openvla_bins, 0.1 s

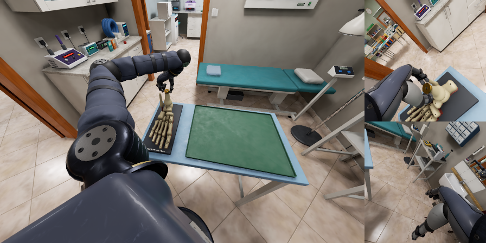R 570 390 59, 0 67 74, 87 -37 33, 96, tips 15 -12 123, 21 106 124, 4 106 125, -13 107 122, -28 104 102. L -91 -184 714, 0 67 74, 94 25 -23, 31, tips 15 -24 125, 24 -70 126, 6 -70 125, -10 -41 66, -21 -39 60. Base. Head 51 48. Camera 591, 0 -67 -74

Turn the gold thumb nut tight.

128 128 128 128 128 128 255 128 128 128 128 128 128 128 128 128 128 128 128 128 128 128 128 128 128 128 128 128 83 128 128 128 128 128 128 128 128 128 128 128 128 128 128 128 128 128 128 128 128
